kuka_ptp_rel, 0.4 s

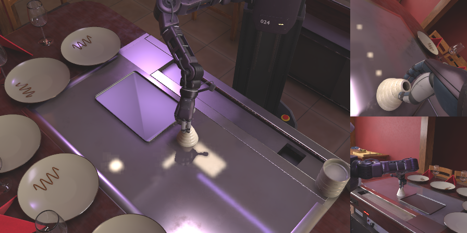R joints 96 51 -118 95 55 -44 66, 577 -232 75, 0 0 -100, 100 -1 0, 29, tips 13 18 105, 20 59 105, 5 60 106, -8 35 50, -18 34 45. Torso joints 599. Base. Camera 1486 -41 1233, -62 -16 -77, -25 97 0

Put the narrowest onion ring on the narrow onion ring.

PTP_REL {A1 3.68, A2 1.10, A3 0.69, A4 2.29, A5 3.51, A6 -2.94, A7 -2.31}
GRIP(59.3)
SET_thumb({thumb_x -0.1, thumb_y -14.2, thumb_z 0.1})
SET_index({index_x 0.1, index_y 14.7, index_z 0.1})
SET_middle({middle_x 0.0, middle_y 14.2, middle_z 0.1})
SET_ring({ring_x 0.1, ring_y -2.0, ring_z 3.2})
